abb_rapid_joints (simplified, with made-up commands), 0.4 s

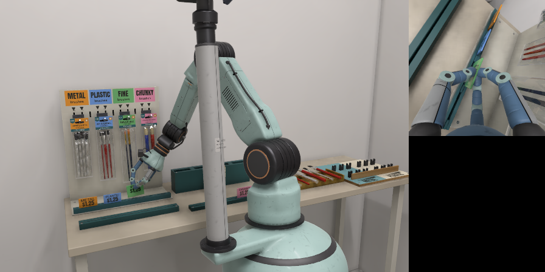R joints -13 29 112 66 39 -41, 459 261 974, 8 63 -77, 100 -6 6, 0, tips 0 -10 146, 5 4 146, -6 4 145. Torso joints 302. Base. Camera -741 577 1410, 87 -44 -20, -46 -89 -1
MoveAbsJ [-12.9,28.9,111.9,66.4,38.8,-40.6], v10, fine, tool0;
g_MoveTo 0.0;
Set_thumb [0.0,-9.7,145.9];
Set_index [5.2,4.1,145.6];
Set_middle [-5.8,4.0,145.4];
Set_torso [301.7];
Set_base [0.0,0.0,0.0];

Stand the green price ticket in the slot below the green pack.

MoveAbsJ [-13.3,30.0,111.5,66.4,38.4,-41.3], v30, fine, tool0;
g_MoveTo 9.1;
Set_thumb [0.0,7.1,136.4];
Set_index [-13.4,-7.8,131.1];
Set_middle [13.5,-7.5,130.3];
